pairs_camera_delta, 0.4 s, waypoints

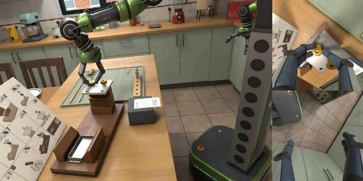R 689 -303 1310, -14 66 74, -58 -66 47, 126, tips 0 -75 146, 12 74 147, -12 74 147. L -194 -41 839, -3 91 41, 89 -16 42, 19, tips 0 19 144, 12 -17 146, -12 -18 146. Base. Camera 1386, -11 -87 -47

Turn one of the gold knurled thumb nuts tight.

R: position x=+0 y=+0 z=+0 index index_x=+0 index_y=+0 index_z=+0 middle middle_x=+0 middle_y=+0 middle_z=+0 | L: position x=+0 y=+1 z=-1 rotation rx=+4.8 ry=+38.6 rz=+19.9 grip=-16 thumb thumb_x=+0 thumb_y=-20 thumb_z=-9 index index_x=+0 index_y=+19 index_z=-8 middle middle_x=+0 middle_y=+18 middle_z=-7
